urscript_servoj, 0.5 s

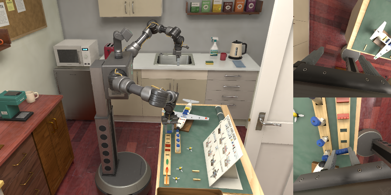R joints 94 44 -116 118 -67 -8 63, 435 -300 85, 0 1 -100, -99 -15 0, 36. L joints 139 35 -133 96 -75 36 140, 524 354 384, 0 0 -100, 0 -100 0, 110. Torso joints 811. Base. Camera 377 -1685 1080, -6 88 -46, 100 6 -2
servoj([1.6379, 0.7691, -2.0295, 2.0635, -1.1725, -0.1478, 1.1060]) # right
rq_move(172) # right
servoj([2.4174, 0.6150, -2.3276, 1.6734, -1.3163, 0.6366, 2.4492]) # left
rq_move(0) # left
set_torso([0.811])
set_base([0.000, 0.000, 0.0000])

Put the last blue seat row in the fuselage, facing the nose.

servoj([1.8085, 0.5554, -1.9851, 1.9743, -1.2284, 0.0786, 0.2267]) # right
rq_move(186) # right
servoj([2.4196, 0.6151, -2.3280, 1.6725, -1.3176, 0.6384, 2.4476]) # left
set_torso([0.810])
set_base([0.000, 0.000, 0.0002])
